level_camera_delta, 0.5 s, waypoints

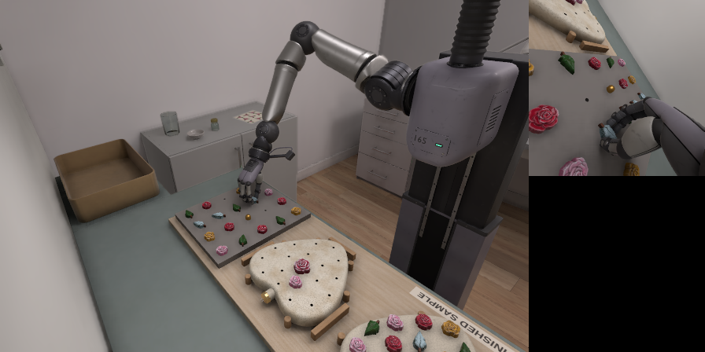R -59 524 765, 0 100 0, -63 0 -78, 16, tips 12 25 105, 21 53 106, 5 53 105, -9 34 56. Base. Camera 569, -2 51 86, 100 5 0

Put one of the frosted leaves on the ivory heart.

R500486500500504500485t502513495i498493497m500494498r500500497 B499500500
